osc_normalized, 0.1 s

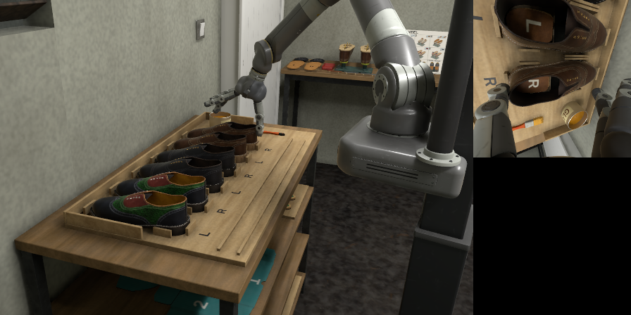R 666 -244 122, 37 8 -93, 91 18 37, 152, tips 0 -94 175, 30 123 158, 0 90 178, -30 125 157. Base. Camera -135 1151 641, 46 -80 -39, -86 -50 2

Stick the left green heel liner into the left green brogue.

[-0.008, -0.001, 0.001, 0.000, 0.000, 0.000, -1.00, 0.000, 0.000, 0.000, 0.000, 0.000, 0.000, 0.000, 0.000, 0.000, 0.000, 0.000, 0.000, 0.000, 0.000, 0.000]
